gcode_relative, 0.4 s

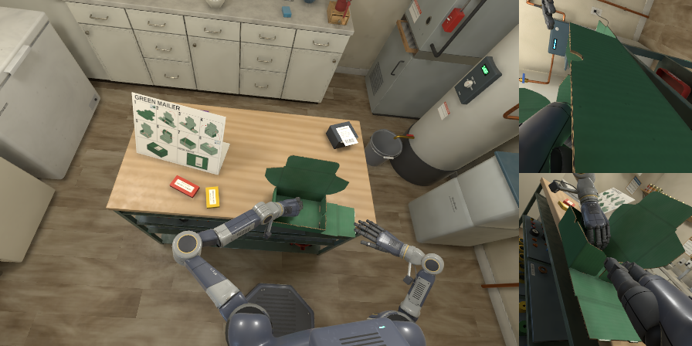R 396 -294 934, 22 32 -92, 52 76 39, 30, tips 56 104 75, 27 143 97, 4 154 102, -17 145 97, -40 123 85. L 548 36 898, 57 -14 -81, 9 99 -11, 34, tips 12 -22 124, 21 -71 126, 4 -71 125, -12 -72 121, -28 -73 109. Base. Camera 158 255 1972, 45 -6 -89, 5 -99 9

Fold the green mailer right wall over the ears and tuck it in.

T1 G91 G1 X-0.6 Y-0.1 Z0.2 A0.0 B0.0 C0.0 S29.9
T2 G91 G1 X0.2 Y-0.1 Z-6.6 A0.0 B0.0 C0.0 S33.9
T2 M100 (thumb) 2.0 0.0 -0.6
